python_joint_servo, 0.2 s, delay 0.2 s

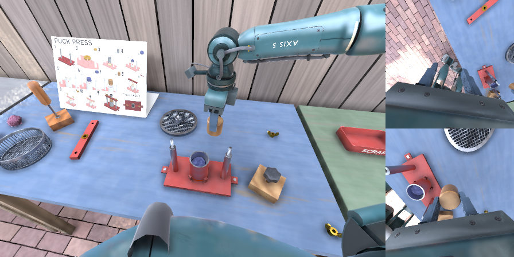R joints 113 36 -113 103 -74 78 1, 452 -147 999, 0 -1 -100, 87 -49 1, 46. L joints 128 69 -95 116 -63 111 -99, 341 307 1158, -1 0 -100, 50 -87 0, 57. Torso joints 398. Base. Camera 110 -15 1328, 70 -13 -71, -18 -98 0
right.servo_j([1.967, 0.623, -1.970, 1.796, -1.296, 1.360, 0.026])
right.gripper.move(0.046)
left.servo_j([2.229, 1.203, -1.660, 2.016, -1.101, 1.938, -1.726])
left.gripper.move(0.057)
torso.move(0.398)
base.move(0.000, 0.000, 0.000)

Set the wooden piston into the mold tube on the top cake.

right.servo_j([2.022, 0.540, -1.942, 2.009, -1.271, 1.312, 0.304])
right.gripper.move(0.040)
left.servo_j([2.230, 1.202, -1.658, 2.014, -1.099, 1.940, -1.726])
torso.move(0.397)
